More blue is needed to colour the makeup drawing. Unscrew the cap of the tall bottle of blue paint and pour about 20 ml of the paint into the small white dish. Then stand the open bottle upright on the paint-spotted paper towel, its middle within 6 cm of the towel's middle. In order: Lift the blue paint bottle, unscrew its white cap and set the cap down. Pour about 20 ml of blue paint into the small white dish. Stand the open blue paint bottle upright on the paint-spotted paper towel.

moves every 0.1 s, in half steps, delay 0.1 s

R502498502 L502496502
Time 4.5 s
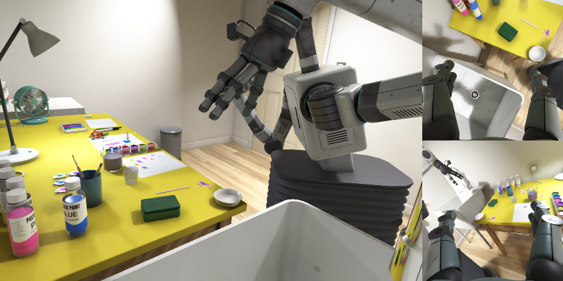C517 R519534527455512411417532546126t500425646i512574647m488574647e596605588 L513520365459591508552516584126t500575645i512426647m488426647e626498357

L502498502
R502500502e510496495
Re519490490 L502500502e499488494
Re529482485 Le501480492
R502500502e535476484 Le501476490
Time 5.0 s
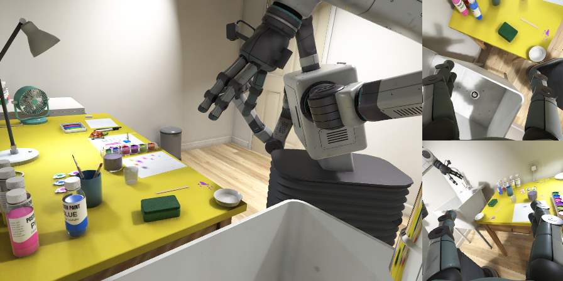C517 R519534527455512411417532546126t500425646i512574647m488574647e599603586 L513520365459591508552515584126t500575645i512426647m488426647e627496356

Re540472482 Le501472488
Re544466479 Le503466488
Re548460477 Le503462486
Re548456479 Le503460486
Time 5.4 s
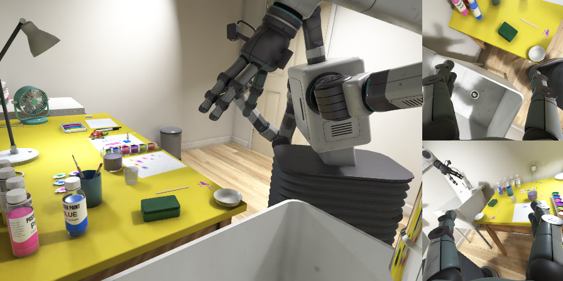C517 R519534527455512411417532546126t500425646i512574647m488574647e608596582 L513520365459591508552515584126t500575645i512426647m488426647e628490354

Re546454479 Le503458486
Re542454480 Le503460486
Re540452480 Le501460486
Re536452482 Le501460486
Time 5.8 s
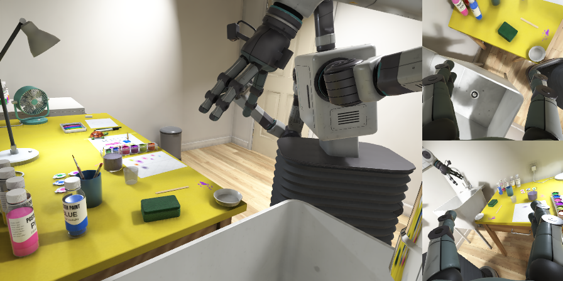C517 R519534527455512411417532546126t500425646i512574647m488574647e617587578 L513520365459591509552515584126t500575645i512426647m488426647e629482351

Re535452484 Le501458486
Re531454485 Le499460488
R502498502e527456485 Le499462488
Re525458485 L502496502e499464488
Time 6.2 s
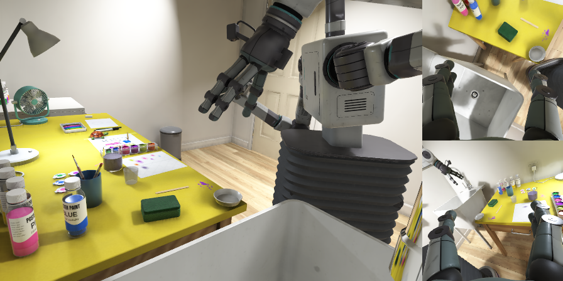C517 R519534527455512411417532546126t500425646i512574647m488574647e624577574 L513520365459591509552515584126t500575645i512426647m488426647e630473349

Re521462488 Le499468490
R502498502e515468492 Le499474492
R502496502e512476495 L502496502e497480494
Re508482495 Le500484496
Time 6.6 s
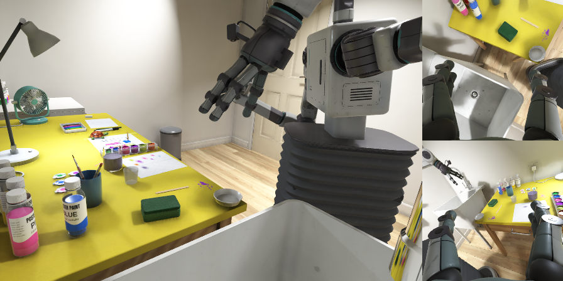C517 R519534527455512411417532546126t500425646i512574647m488574647e628570572 L513520365459591509552515584126t500575645i512426647m488426647e630467347

L502494502
hold
hold
hold
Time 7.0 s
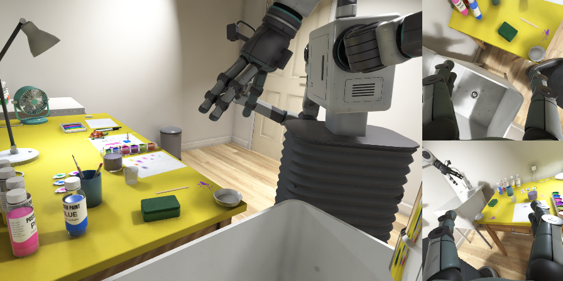C517 R519535527455512411417532546126t500425646i512574647m488574647e629569572 L513520366459591508552515584126t500575645i512426647m488426647e630466347

hold
L502496502500500502500t500499500i500501500m500501500
L496500502503500506500t500494500i500506500m500506500
L490504505505498510500t500488500i500512500m500512500
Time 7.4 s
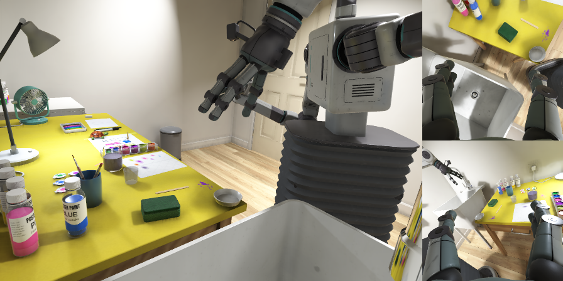C517 R519534527455512411417532546126t500425646i512574647m488574647e628569572 L512521366458590509551515584126t500573646i512428647m488428647e630467347

L479512506510496519500t500489500i500512500m500512500
L467522509517494526500t500490500i500511500m500511500
L453532513524494536500t500493500i500511500m500511500
L441540516527492544500t500495500i500511500m500511500
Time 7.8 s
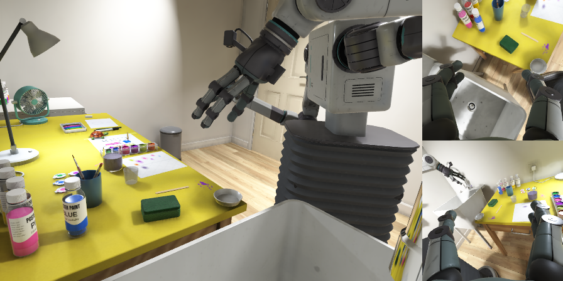C517 R519534527455512411417532546126t500425646i512574647m488574647e628569572 L505525367442580517546514588099t500559646i512443647m488443647e632471347

L435544515529490549500t500495500i500510500m500510500
L435546517527490548500t500494500i500504500m500504500
L431550517525486544500t500492500i500503500m500503500
L429552517520482538500t500501500i500502500m500502500
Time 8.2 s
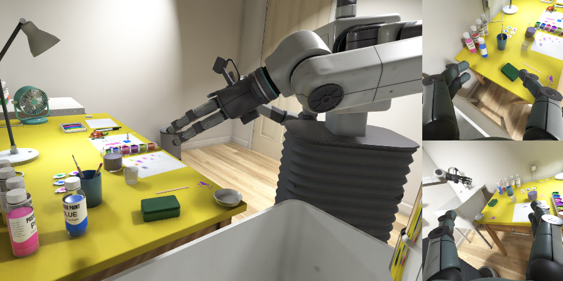C517 R519534527455512411417532546126t500425646i512574647m488574647e628569572 L490535370419553525535509593084t500552646i512451647m488451647e629484344

L427558517515478531500t500493500i500510499m500510499
L427560517510474523500t500498500i500501500m500501500
L425562518508472515500t500493500i500503500m500503500
L423562518505470510500t500499499i500496500m500496500e364468486
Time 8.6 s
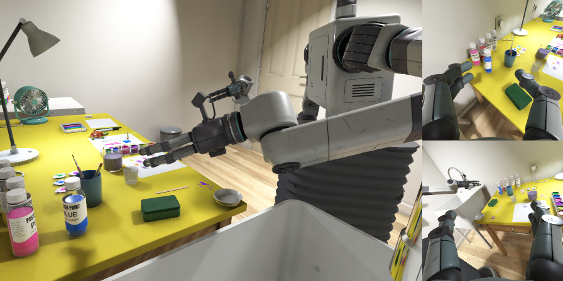C517 R519534527455512411417532546126t500425646i512574647m488574647e628569572 L474548373408536513516505599075t500548646i512456647m488456647e613495342

L425564518503468508500e347458496
L426568522503468508500e340478512
L428570519503468506500e354510529
L427560517503470506500e373530537
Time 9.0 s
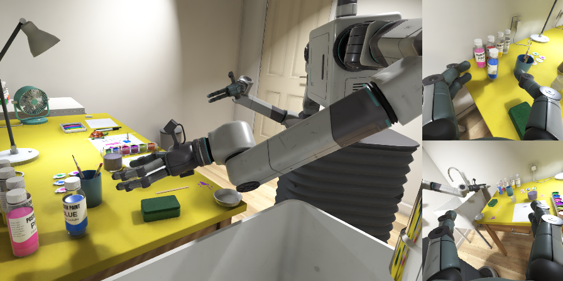C517 R519534527455512411417532546126t500425646i512574647m488574647e629568571 L458562376405531494494503600077t500548645i512453646m488453646e583491343

L440556518505472506500
L453540513505478506500
L467526509502484504500
L481514508500490502500
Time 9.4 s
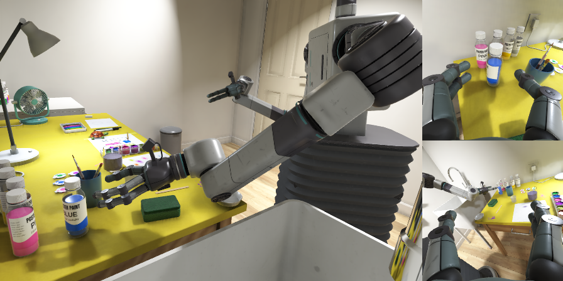C517 R519534527455512411417532546126t500425646i512574647m488574647e629568571 L447572378406529479479500598077t500548645i512453646m488453646e566497351

L491506507
hold
hold
hold
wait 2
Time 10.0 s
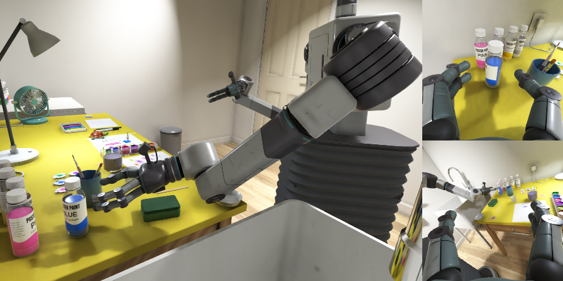C517 R519534527455512411417532546126t500425646i512574647m488574647e629568571 L446573378407528478477500597077t500548645i512453646m488453646e564498352

L502492502
hold
L504492502
hold
hold
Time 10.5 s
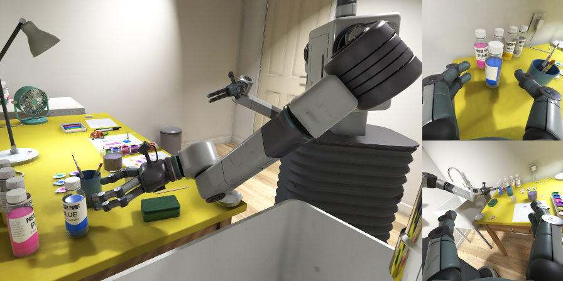C517 R519534527455512411417532546126t500425646i512574647m488574647e629568571 L446572378407528478477500597077t500548645i512453646m488453646e564498352

L494502501t500498500i500502500m500502500
L486510499t500494500i500505500m500505500
L476522498
L467532493t500495500i500505500m500505500
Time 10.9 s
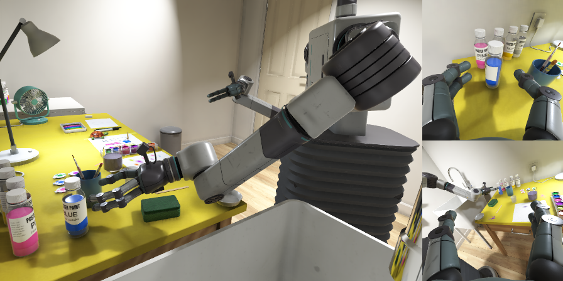C517 R519534527455512411417532546126t500425646i512574647m488574647e629568571 L444574378407528478477500597071t500545645i512456646m488456646e561499354

L461536494t500495500i500505500m500505500
L461532494t500495500i500505500m500505500
L467526495t500495500i500505500m500505500
L473516495t500495500i500505500m500505500
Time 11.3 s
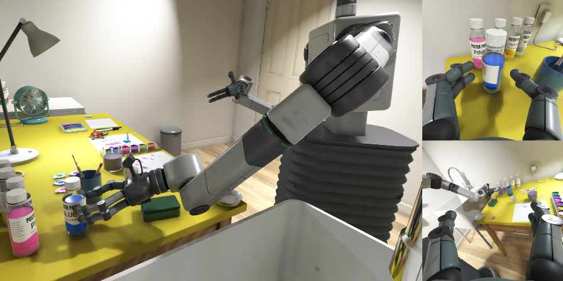C517 R519534527455512411417532546126t500425646i512574647m488574647e629568572 L435582376407528478477500597060t500539645i512462646m488462646e554504359

L482510498t500495500i500505500m500505500
L490504499t500495500i500505500m500505500
L496500500t500495500i500505500m500505500
Lt500495500i500505500m500505500
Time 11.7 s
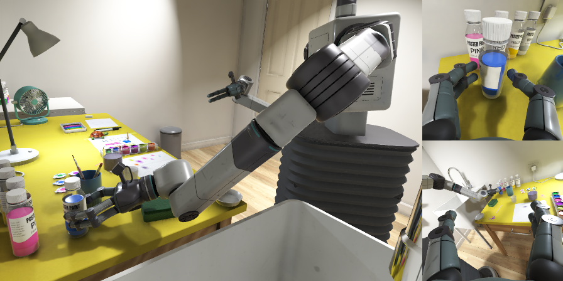C517 R519534527455512411417532546126t500425646i512574647m488574647e629568571 L432585376407528478477500597049t500533645i512467647m488467647e552506362

Lt500496500i500505500m500505500
L502494502t500501500i500505500m500505500
Li500505500m500501500
Lt500497500i500502500m500502500
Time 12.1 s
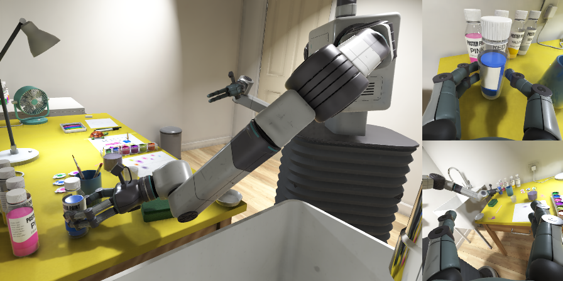C517 R519534527455512411417532546126t500425646i512574647m488574647e629568571 L431585376407528478477500597042t500531645i512472647m488472647e552506362

Lt500485496i500507498m500509498
Lt500475492i500514495m500517495
Lt500473490i500519494m500520494
Rt500502500i500498500m500498500 Li500520494m500521494
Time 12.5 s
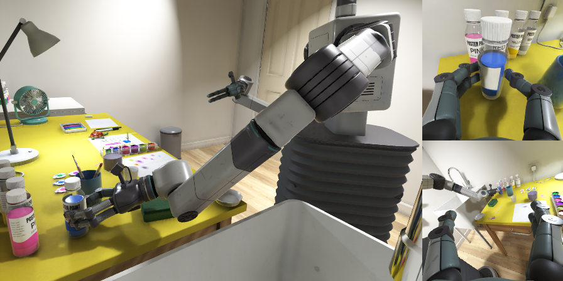C517 R519534527455512411417532546126t500425646i512574647m488574647e629568571 L431585376407528478477500597037t500527645i512473646m488473646e552506362

R504494496497502492500t500508500i500492500m500492500 L504490502
R503490488494506481500t500512500i500488500m500488500 L508486503
R502482476490510463500t500511500i500489500m500489500 L517476508
R502474464487514447500t500508499i500490499m500490499e474502499 L526466517498500502500
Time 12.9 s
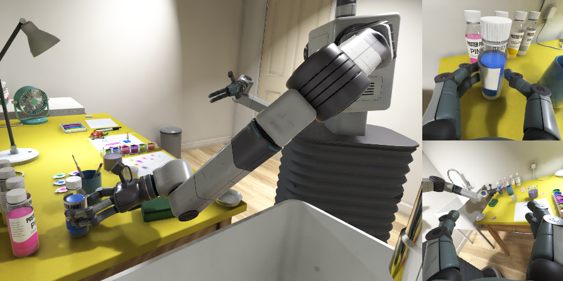C517 R518533525454514412422541547111t500435646i512563647m488563647e628568572 L432584376407528478477500597036t500527645i512474646m488473646e554505360

R501468452483520431500t500506500i500489500m500489500e458506480 L535458529496500504500
R498464442480526420500t500505500i500489500m500489500e441506474 L544452538494502505500
R498462438479530416500t500506500i500488500m500488500e429504473 L549450543492502505500
R500462438477534412500t500507500i500489500m500489500e418500462 L556448553491504507500
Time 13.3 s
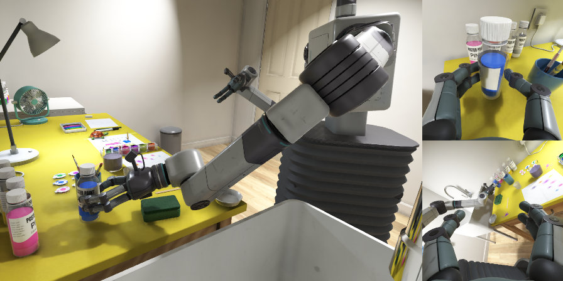C517 R518527514452528417461578549091t500443646i512551647m488551647e618569567 L440575382406526478477502597036t500527645i512474646m488473646e559501356

R500460438475538412500t500508500i500489500m500489500e410496447 L560448558491504507500
R499458434475544410500t500509500i500495500m500495500e404490429 L565444562491504509500
R499456430475548410500t500509500i500496500m500496500e403482411 L567444566491504509500
R499458432475554414500t500509500e409472399 L567446566491504509500
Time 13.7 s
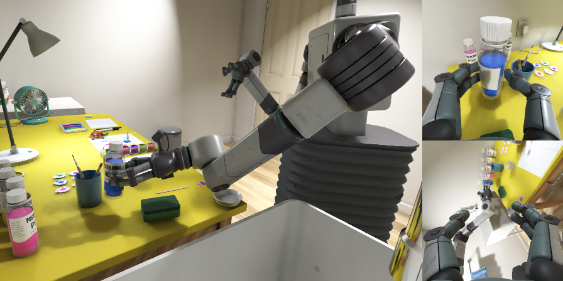C517 R517520500452545425529589535070t500453646i512540647m488540647e599567553 L452565394404519479480507598036t500527645i512474646m488473646e564498352

R497460432476556418500t500499500i500497500m500497500e411466417 L567448564491504509500
R497460434476560422500t500509499i500490499m500490499e404458462 L567452566489504509500
R497464436478562424500t500504500i500499500m500499500e397448492 L567456566489504509500
R495470434478568426500t500510499i500495499m500495499e399440498 L569458567489504511500
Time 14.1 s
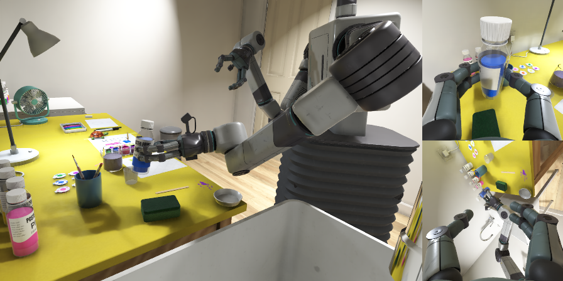C517 R516512485454561435581558497057t500460646i512534646m488534646e580559543 L466555407403512480482513597036t500527645i512474646m488473646e566498351

R493474428478572426500t500499500i500504500m500504500e405432492 L573460569487504511500
R490482425479578430500t500498500e416430486 L576464571487504511500
R488490421479584430500e424426482 L578464574487506511500
R486498421479588436500e432424481 L578466572487506511500
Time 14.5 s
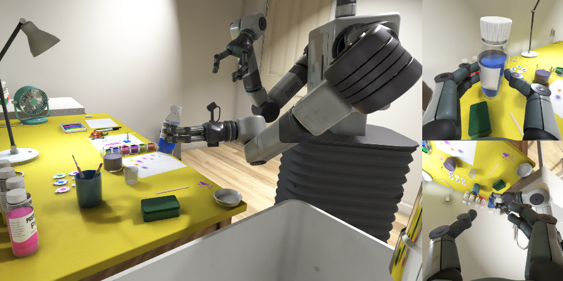C517 R514509470459576449583508445058t500462645i512537646m488537646e561544540 L481547422402503483484521596036t500527645i512474646m488473646e562501353

R484500425482586442500e439424478 L573466569487504511500
R487500435485576451500e450428479 L567470562487504511500
R489502447488564461500e462438482 L555474551491504509500e480530522
R492500463491548473500e473452489 L540480538493502507500
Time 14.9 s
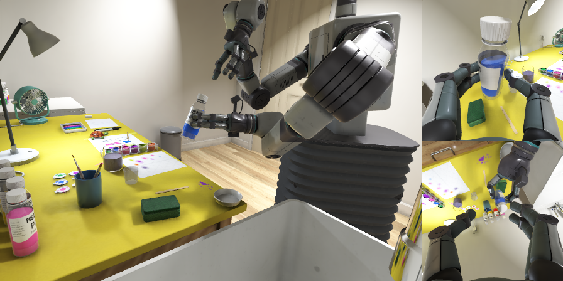C517 R511510455465586463537476410059t500461645i512537646m488537646e551529535 L496541435401494486485528595036t500527645i512474646m488473646e557506359

R498498476494532482500e481464494 L527486525494502505500
R501498488495516490500e490480499 L514490515
R502498496498506496500e496494500 L507494505
hold
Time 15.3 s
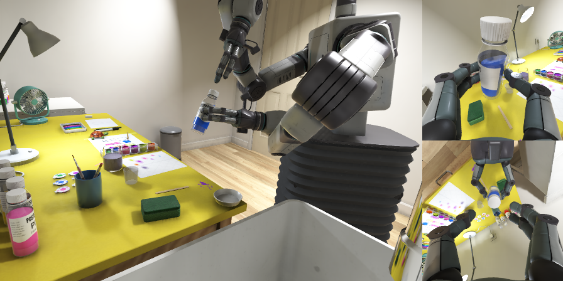C517 R510510450468589467514470406059t500461645i512537646m488537646e548524535 L500539439401492487485530594036t500527645i512474646m488473646e555508360

hold
hold
hold
R504496504
R505494506 L502498504
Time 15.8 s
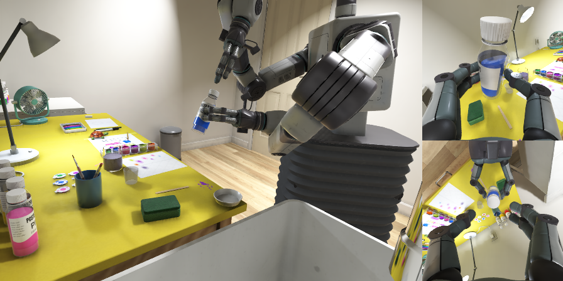C517 R510510450468589467514470406059t500461645i512537646m488537646e548524535 L500539439401492487485530594036t500527645i512474646m488473646e555508360

hold
hold
Rt500501500i500499500m500499500
R502502500t500505500i500495500m500495500
R500510496e495496511
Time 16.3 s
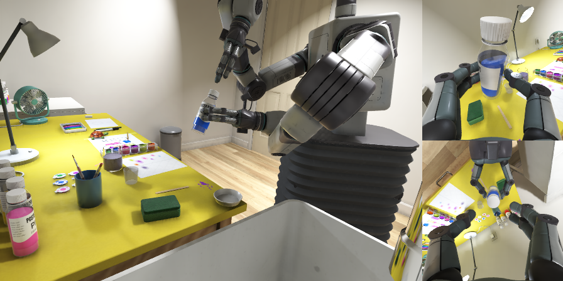C517 R510510451468589467514470406059t500461645i512537646m488537646e548524535 L500539440401492487485530594036t500527645i512474646m488473646e555509360

R497524492t500505500i500495500m500495500e492494521
R495532490t500505500i500495500m500495500e490492525
R495534490t500505500i500495500m500495500e492492525
R495530490t500505500i500495500m500495500e490490523
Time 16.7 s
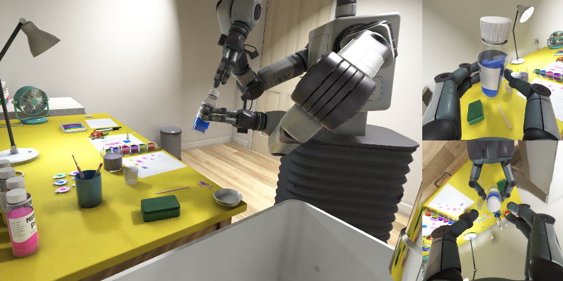C517 R508516449468589467514470406046t500468646i512531646m488531646e546523539 L500539440401492487485530594036t500527645i512474646m488473646e555508361

R495526490t500505500i500495500m500495500e492490517
R495522492t500505500i500495500m500495500e493492513
R498512496t500505500i500495500m500495500e495490509
R500506500t500505500i500495500m500495500e495490509
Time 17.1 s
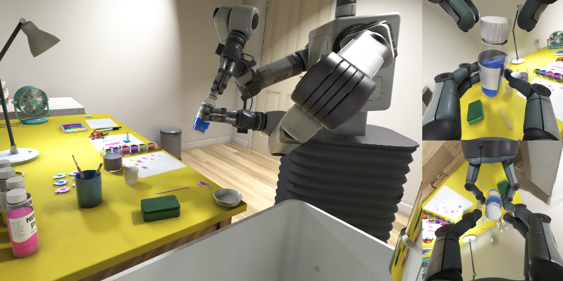C517 R507522446468589467514470406034t500474646i512525646m488525646e545521543 L500539440401492487485530594036t500527645i512474646m488473646e555508360

Rt500505500i500495500m500495500
Rt500505500i500495500m500495500
Rt500505500i500495500m500501500
Rt500500499i500495500m500501500
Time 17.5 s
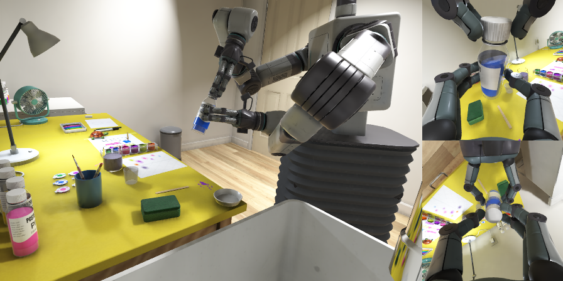C517 R507522446468589467514470406025t500479646i512520647m488521647e544520544 L500539440401492487485530594036t500527645i512474646m488473646e555508361

Rt500504498i500498499m500496499
Rt500513495i500491497m500489497
Rt500520492i500487495m500484495
Ri500487495
Rt500517493
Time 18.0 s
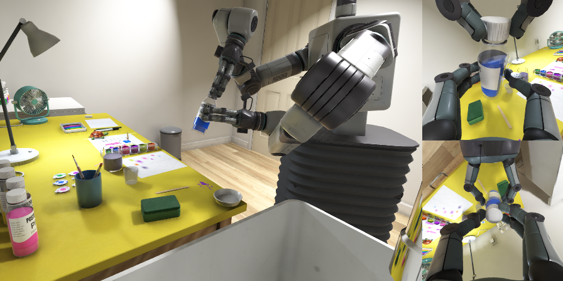C517 R507522446468589467514470406021t500481645i512517646m488521647e544520544 L500539440401492487486530594036t500527645i512474646m488473646e555508361

hold
R502496502502496502500
R502496502504492504500e491484509
R502496502505488506500
R502496502505486506500e489478513
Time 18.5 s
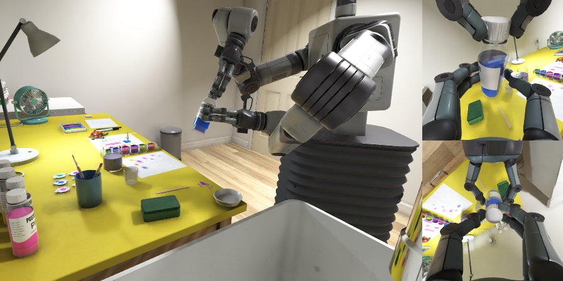C517 R506522446468589467520472406021t500481645i512517646m488521647e543518545 L500539440401492487485530594036t500527645i512474646m488474646e555509360

R504496502505486506500
R502496502505486506500t500520492i500486495m500484494
R502498502505484506500t500522490i500484493m500482493
R502496502507484505500t500524489i500482493m500480492
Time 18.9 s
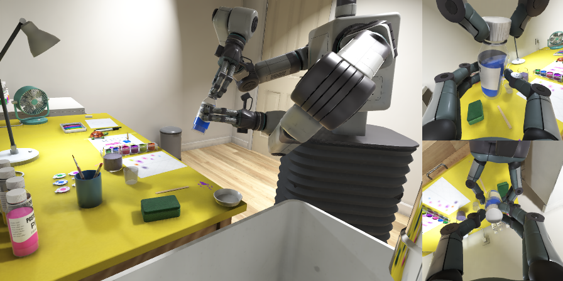C517 R506522446468589467530476408020t500482645i512517646m488520646e542516547 L500539439401491487485530594036t500527645i512474646m488474646e555509361

R502496504507484507500
R504496502507484507500
R504498502505484506500
R502496502505482506500
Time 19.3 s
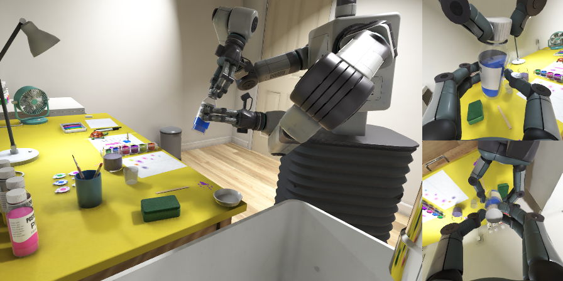C517 R506522446468589467540481410020t500482645i512517646m488520646e541514547 L500539439401491487485530594036t500528645i512474646m488474646e555509361

R502496502507482507500
R502496502507482507500
R502496502509478507500
R502496502509474509500
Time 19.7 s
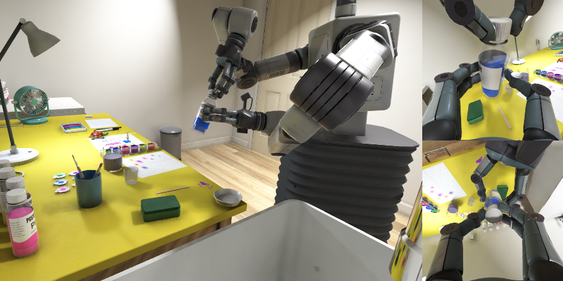C517 R506522446468589467552487415020t500482645i512517646m488520646e541513548 L500539439401491486484530594036t500528645i512475646m488475646e555509361

R502496502511468513500
R502496502513466513500
R502496502511468511500
R504496502509476509500
